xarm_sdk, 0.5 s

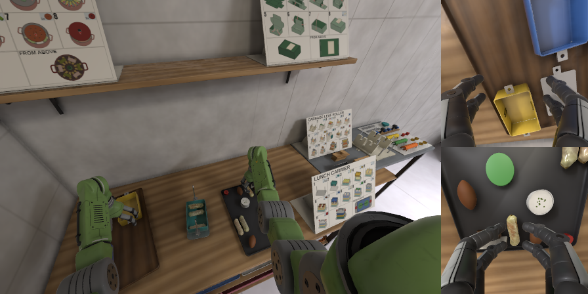R 589 -373 920, 0 0 -100, 5 100 0, 27, tips 18 -22 146, 18 22 146, -18 21 146, -18 -22 146. L 591 286 951, 0 0 -100, 16 99 0, 106, tips 18 62 147, 18 -61 147, -18 -61 147, -18 61 147. Base. Camera 116 -28 1692, 72 -25 -65, -32 -95 0
right.set_servo_cartesian([589.0, -373.2, 919.5, -180.0, 0.0, 176.9])
right.set_gripper_position(183)
right.move_thumb(18.4, -21.6, 146.5)
right.move_index(18.4, 21.5, 146.5)
right.move_middle(-18.4, 21.3, 146.0)
right.move_ring(-18.4, -21.5, 146.3)
left.set_servo_cartesian([591.5, 286.0, 950.9, -180.0, -0.1, 171.1])
left.set_gripper_position(717)
left.move_thumb(18.4, 61.5, 147.2)
left.move_index(18.4, -60.9, 147.0)
left.move_middle(-18.4, -60.7, 146.9)
left.move_ring(-18.4, 61.2, 146.6)
base.move(0.0, 0.0, 0.0)

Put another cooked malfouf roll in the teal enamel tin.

right.set_servo_cartesian([614.6, -377.1, 892.1, -180.0, 0.0, 181.2])
right.set_gripper_position(184)
right.move_thumb(18.4, -21.3, 146.5)
right.move_index(18.4, 21.2, 146.4)
right.move_middle(-18.4, 21.4, 146.0)
right.move_ring(-18.4, -21.0, 146.2)
left.set_servo_cartesian([591.4, 286.0, 950.9, -180.0, -0.1, 171.1])
left.set_gripper_position(716)
left.move_index(18.4, -60.6, 146.9)
left.move_middle(-18.4, -61.0, 146.9)
left.move_ring(-18.4, 61.1, 146.6)
base.move(-0.1, -0.1, 0.0)
